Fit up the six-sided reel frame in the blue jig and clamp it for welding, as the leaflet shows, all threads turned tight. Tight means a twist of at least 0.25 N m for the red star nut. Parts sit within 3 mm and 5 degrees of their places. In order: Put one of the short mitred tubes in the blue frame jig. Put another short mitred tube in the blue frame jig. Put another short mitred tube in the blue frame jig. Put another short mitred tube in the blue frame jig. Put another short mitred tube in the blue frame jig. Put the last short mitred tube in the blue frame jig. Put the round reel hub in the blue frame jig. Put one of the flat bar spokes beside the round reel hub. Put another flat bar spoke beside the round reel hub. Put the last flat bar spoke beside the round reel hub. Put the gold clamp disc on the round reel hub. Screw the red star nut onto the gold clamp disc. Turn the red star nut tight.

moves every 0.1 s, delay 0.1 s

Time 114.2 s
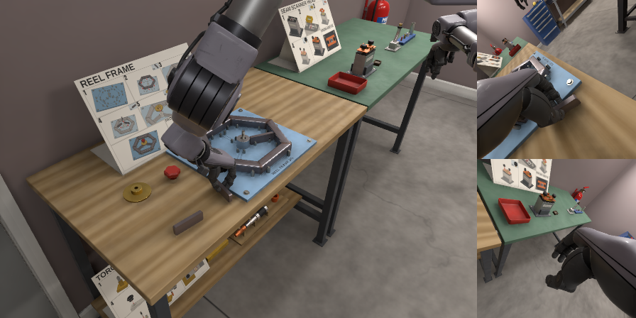C538 R665626532501600500517500599036t515521624i523573625m505573626r489540566l473538559e649575428 L486668428500600500420500441009t515466624i521442625m505442625r489460566l473462559e485561364

Lt501494498i500503499m500503498
Lt503479492i499509496m500510495r500500498l500500498
Lt504467484i499515492m500516491r500500497
Lt505465483i499517492m500517491l500500497
L500498500t505466483i499518492r500500497
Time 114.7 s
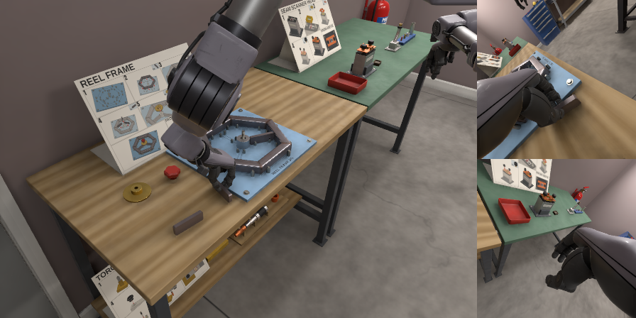C538 R665626532501600500517500599036t515521624i523573625m505573626r489540566l473538559e649575428 L486668428499600500420499441004t515463623i521444625m505444625r489460564l473462558e485561364

L500489500t505467483m500517491r500500497l500500498
L500478501500501500500l500500498
L502470507500505500500r500500497l500500498
L505469515500508500500
L507476523500513500500i498519491m500518490r500499497l500499498
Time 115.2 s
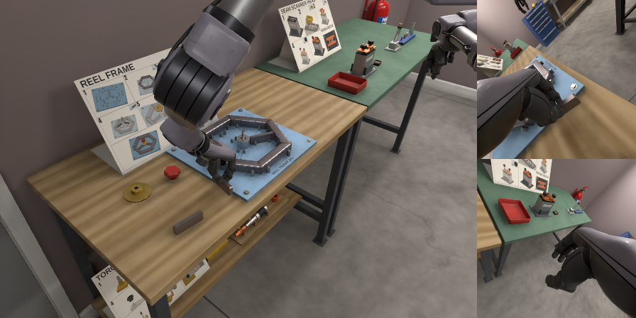C538 R665626532500600500517500599036t515521624i523573625m505573626r489540566l473538559e649575428 L487660429499600500418499443004t515462623i521443625m505444625r489460560l473462554e481556361

L508488528500516500500
L510495530500517499500
L511498531500518499500r500499499l500499498
L510499531500518500500
L510499530500518500500
